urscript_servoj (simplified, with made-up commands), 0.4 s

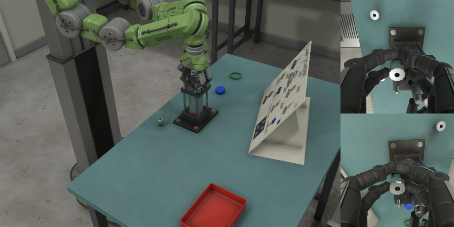R joints -16 24 42 44 124 143 -39, 600 -54 188, 0 0 -100, -100 3 0, 0, tips 18 -8 142, 18 4 141, -18 18 146, -18 -18 146. L joints -19 4 65 42 122 145 -41, 537 44 189, 0 0 -100, 100 -3 0, 0, tips 19 8 143, 18 -5 141, -18 -18 146, -18 19 146. Torso joints 830. Base. Camera 1219 -993 935, -49 62 -61, 81 59 -5
right: servoj([-0.2711, 0.4216, 0.7357, 0.7718, 2.1609, 2.4951, -0.6804])
right: rq_move(255)
right: set_thumb([0.018, -0.008, 0.142])
right: set_index([0.018, 0.004, 0.141])
right: set_middle([-0.018, 0.018, 0.146])
right: set_ring([-0.018, -0.018, 0.146])
left: servoj([-0.3270, 0.0692, 1.1389, 0.7400, 2.1243, 2.5377, -0.7184])
left: rq_move(255)
left: set_thumb([0.019, 0.008, 0.143])
left: set_index([0.018, -0.005, 0.141])
left: set_middle([-0.018, -0.018, 0.146])
left: set_ring([-0.018, 0.019, 0.146])
set_torso([0.830])
set_base([0.000, 0.000, 0.0000])

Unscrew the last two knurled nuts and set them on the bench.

right: servoj([-0.2759, 0.4684, 0.7996, 0.5915, 2.2592, 2.3564, -1.4594])
right: set_thumb([0.018, 0.000, 0.138])
right: set_index([0.018, -0.009, 0.135])
right: set_middle([-0.018, -0.010, 0.132])
right: set_ring([-0.018, 0.010, 0.133])
left: servoj([-0.3523, 0.0676, 1.0174, 0.9343, 1.9708, 2.7143, 0.0408])
left: rq_move(254)
left: set_thumb([0.019, -0.001, 0.138])
left: set_index([0.018, 0.008, 0.134])
left: set_middle([-0.018, 0.009, 0.132])
left: set_ring([-0.018, -0.008, 0.133])
set_base([0.000, 0.000, -0.0001])
